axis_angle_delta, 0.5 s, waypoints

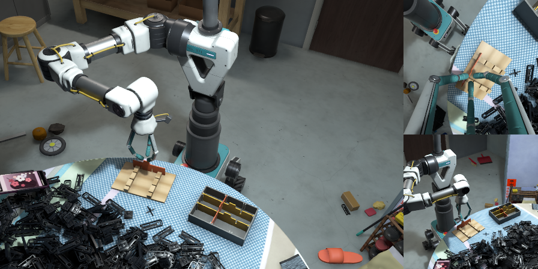R 441 -49 89, 0 1 -100, 99 15 1, 13, tips 0 -13 199, 12 7 199, -11 7 199. Base. Camera 1193 432 1118, -66 -24 -71, -41 91 7

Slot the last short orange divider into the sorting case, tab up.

position: 0.1 -0.1 -2.9; gripper: 1.1; thumb: 0.0 0.2 0.0; index: -0.2 -0.1 0.0; middle: 0.2 -0.1 0.0
